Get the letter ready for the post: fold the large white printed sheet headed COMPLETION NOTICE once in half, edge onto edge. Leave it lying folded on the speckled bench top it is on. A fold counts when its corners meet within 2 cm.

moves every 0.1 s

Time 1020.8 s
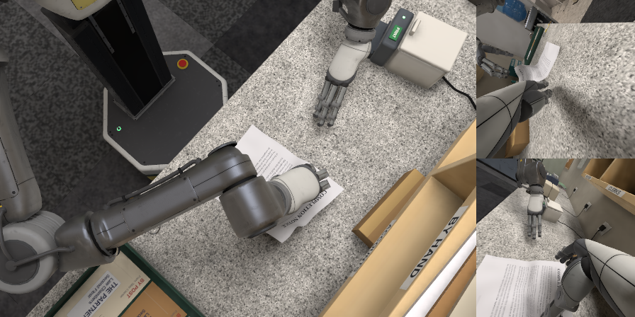C577 R519696284495600502588503548104t509490633i525613634m507612635r489613631e413648252 L560725350538589476563495578038t531395601i528348608m505335610r481343605e562624449

R512514494501482497500
R510514495501482498500
R506514497501483498500
R502515498501486498500
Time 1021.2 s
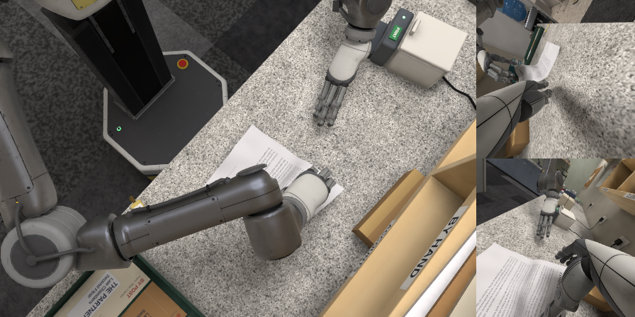C577 R523703282498600503573500569104t509490633i525613634m507612635r489613631e420648254 L560725350538589476563495578038t531395601i528348608m505335610r481343605e562624449

R500518499501492499500
R499520500
R498523501
R498525501
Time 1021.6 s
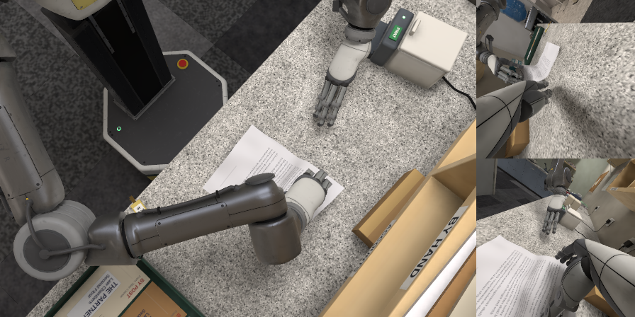C577 R524712282498600504570499572104t509490633i525613634m507612635r489613631e422652257 L560725350538589476563495578038t531395601i528348608m505335610r481343605e562624449

R498527501
R498526500
R498517501
hold
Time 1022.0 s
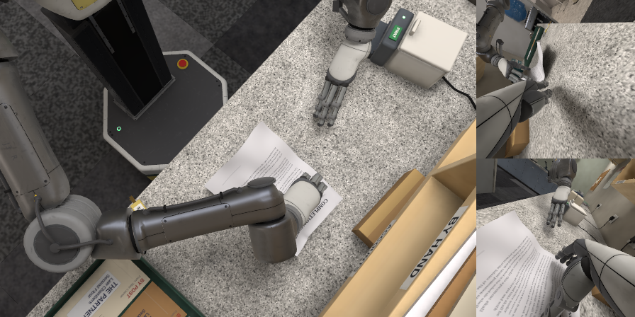C577 R523721282498600504570499572104t509490633i525613634m507612635r489613631e422657260 L560725350538589476563495578038t531395601i528348608m505335610r481343605e562624449

hold
hold
hold
hold
